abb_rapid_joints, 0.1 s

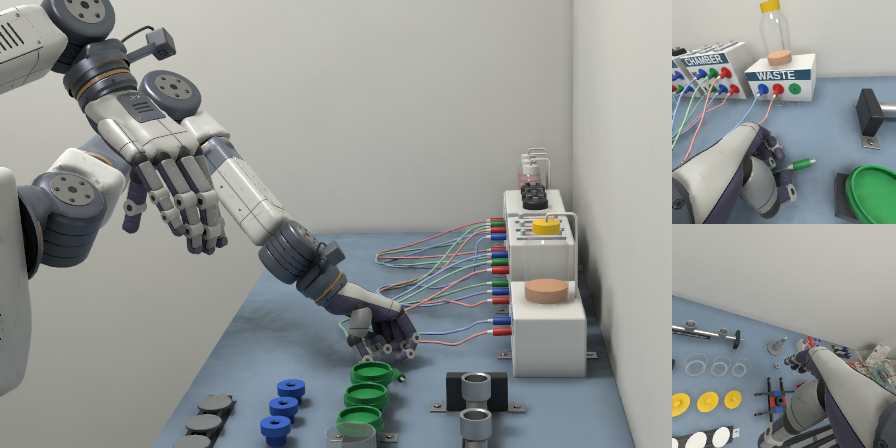R joints 124 8 -79 95 -92 101 -93, 445 77 345, 0 0 -100, 100 0 0, 96, tips 15 -12 123, 21 106 124, 4 106 125, -13 107 122, -28 104 102. L joints 54 120 -90 126 27 -35 126, 337 569 7, 39 -18 -90, -41 -91 0, 6, tips 17 -32 106, 18 -62 107, 6 -43 74, -10 -40 66, -21 -39 60. Torso joints 625. Base. Camera 1240 -638 614, -61 75 -25, 78 62 -5
T_ROB_R: MoveAbsJ [124.4,7.7,-78.9,95.3,-91.6,100.9,-92.8], vmax, fine, tool0;
T_ROB_R: g_MoveTo 96.0;
T_ROB_R: Set_thumb [15.0,-12.0,123.1];
T_ROB_R: Set_index [21.1,105.6,124.2];
T_ROB_R: Set_middle [3.9,106.3,125.3];
T_ROB_R: Set_ring [-12.5,106.7,121.6];
T_ROB_R: Set_little [-28.1,104.4,102.2];
T_ROB_L: MoveAbsJ [54.0,119.9,-89.8,126.4,27.2,-34.6,126.5], vmax, fine, tool0;
T_ROB_L: g_MoveTo 6.1;
T_ROB_L: Set_thumb [17.3,-31.7,106.2];
T_ROB_L: Set_index [18.2,-62.3,107.4];
T_ROB_L: Set_middle [6.0,-43.5,74.0];
T_ROB_L: Set_ring [-9.8,-40.3,66.0];
T_ROB_L: Set_little [-21.0,-38.7,59.9];
Set_torso [625.3];
Set_base [0.0,0.0,0.0];

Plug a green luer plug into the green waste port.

T_ROB_L: MoveAbsJ [55.2,118.0,-91.9,125.8,24.7,-35.6,128.3], vmax, fine, tool0;
T_ROB_L: g_MoveTo 6.3;
T_ROB_L: Set_thumb [17.3,-31.6,106.2];
T_ROB_L: Set_index [18.0,-61.7,107.8];
T_ROB_L: Set_middle [5.8,-43.6,73.3];
T_ROB_L: Set_ring [-9.9,-40.3,66.5];
T_ROB_L: Set_little [-20.7,-38.6,60.0];
